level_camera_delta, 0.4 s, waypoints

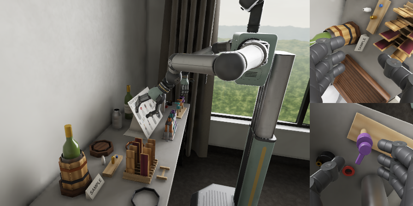R 290 579 1809, 0 100 1, 15 1 -99, 47, tips 0 -34 145, 23 31 146, 0 31 146, -23 31 146. L -47 400 917, -61 79 -3, 78 61 11, 48, tips 0 34 145, 23 -32 147, 0 -32 147, -23 -32 147. Base. Camera 1533, 1 36 93, 100 -3 0

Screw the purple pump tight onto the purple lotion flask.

R500537498500499500496t500504500i500499500m500499500r500499500 L500500500500500500499t500500500m500500500r500500500 B500500500
